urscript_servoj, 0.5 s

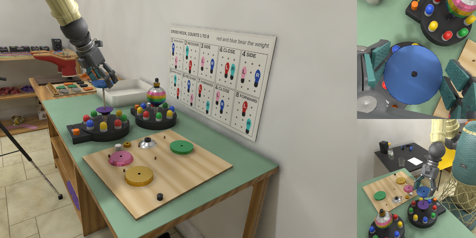R joints 157 2 29 120 -60 -22 68, 684 21 1048, 48 10 -87, 17 -99 -2, 86. Torso joints 568. Camera 214 -872 1305, 66 64 -39, 71 -70 5
servoj([2.7387, 0.0375, 0.5144, 2.0901, -1.0534, -0.3760, 1.1809])
rq_move(60)
set_torso([0.568])

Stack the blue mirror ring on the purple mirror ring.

servoj([2.7315, -0.0064, 0.4847, 2.0999, -1.0703, -0.3205, 1.2147])
rq_move(82)
